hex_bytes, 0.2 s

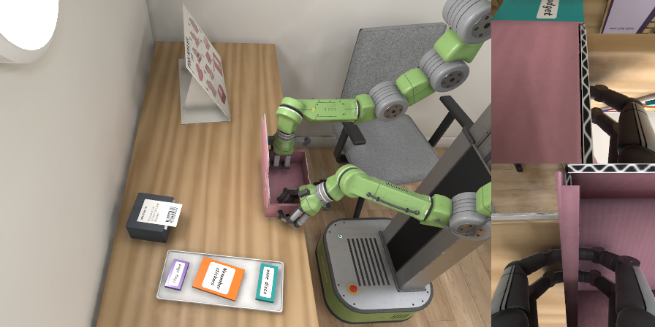R 165 977 777, -4 100 0, 4 0 -100, 4, tips 18 -11 130, 18 9 129, -18 8 130, -18 -12 130. L 159 956 559, -70 71 -1, 1 0 -100, 5, tips 19 11 127, 18 -10 126, -18 -10 127, -18 12 128. Base. Camera 976, 4 79 62, 100 -5 0

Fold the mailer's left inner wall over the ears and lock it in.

7EE803791800800800FFF80A82D7D48007BB7BB8007C77B480082D7AA7917FF7AA800800800FFF8017D17E08008367DD8008337D18007C47C6800800800
